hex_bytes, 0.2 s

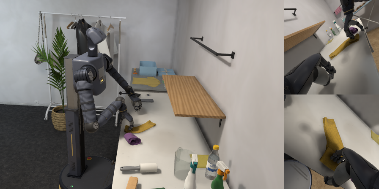R -78 904 1685, -29 96 0, 96 29 0, 58, tips 15 10 124, 21 83 125, 4 83 125, -13 84 122, -27 86 109. L 1 886 1967, 21 92 -33, -50 39 77, 0, tips 10 -43 121, 21 -48 125, 4 -52 126, -13 -51 122, -27 -53 109. Base. Camera 1042, 2 35 94, 100 -6 0

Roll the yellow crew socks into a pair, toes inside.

7F879181E7E87E37EE64B800800800800800800800800800800800800800800800800800800800800800FFF800800800800800800800800800800800800800800800800800800
